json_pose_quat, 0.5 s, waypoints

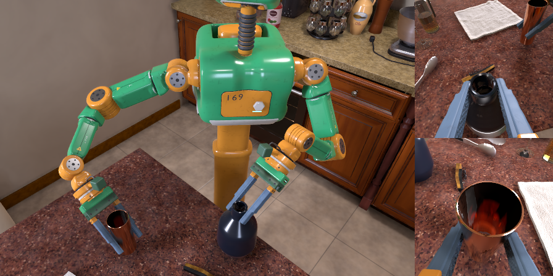R 411 -312 985, 53 59 -60, 74 -68 -1, 48. L 392 -43 1061, 47 -65 -60, -82 -58 -1, 37. Camera 846 -128 1695, -75 2 -66, 3 100 0
{"right": {"position": [0.411, -0.312, 0.985], "rotation": [0.184, -0.820, -0.358, -0.406], "gripper": 0.048}, "left": {"position": [0.392, -0.043, 1.061], "rotation": [0.202, 0.795, -0.412, 0.398], "gripper": 0.037}}

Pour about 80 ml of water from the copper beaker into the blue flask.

{"right": {"position": [0.410, -0.324, 0.963], "rotation": [0.173, -0.827, -0.349, -0.405], "gripper": 0.038}, "left": {"position": [0.393, -0.043, 1.060], "rotation": [0.201, 0.797, -0.412, 0.394], "gripper": 0.027}}
